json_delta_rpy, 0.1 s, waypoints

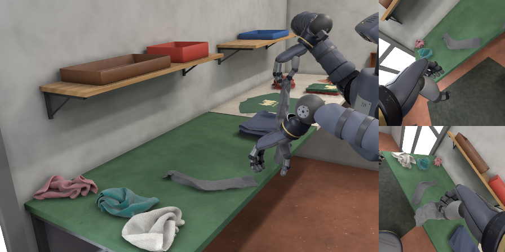R 369 -41 368, 5 0 -100, 100 0 5, 0, tips 16 47 121, 19 62 126, 3 55 125, -13 51 122, -28 54 110. L 459 289 193, 0 0 -100, -82 58 0, 52, tips 15 -13 124, 21 -80 125, 4 -80 125, -13 -81 122, -27 -83 109. Base. Camera 601 1229 647, 9 -94 -32, -100 -7 -5

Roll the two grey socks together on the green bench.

{"right": {"position": {"x": 0.2, "y": -0.8, "z": -0.4}, "thumb": {"thumb_x": 5.2, "thumb_y": 32.3, "thumb_z": -21.2}, "index": {"index_x": 0.6, "index_y": -28.1, "index_z": -12.4}, "middle": {"middle_x": 1.4, "middle_y": -11.0, "middle_z": -5.4}, "ring": {"ring_x": 0.0, "ring_y": 0.9, "ring_z": 0.0}, "little": {"little_x": 0.2, "little_y": 1.4, "little_z": 0.0}}, "left": {"position": {"x": -0.5, "y": -0.2, "z": 0.3}, "rotation": {"roll": 0.4, "pitch": -0.3, "yaw": 0.3}, "grip": 0.53, "thumb": {"thumb_x": 0.0, "thumb_y": -0.2, "thumb_z": 0.0}, "index": {"index_x": 0.0, "index_y": 0.3, "index_z": 0.0}, "middle": {"middle_x": 0.0, "middle_y": 0.8, "middle_z": 0.0}, "ring": {"ring_x": 0.0, "ring_y": -0.2, "ring_z": 0.0}, "little": {"little_x": 0.1, "little_y": 0.0, "little_z": 0.0}}, "base": {"forward": 0.4, "left": 0.0, "turn_left": 0.1}}
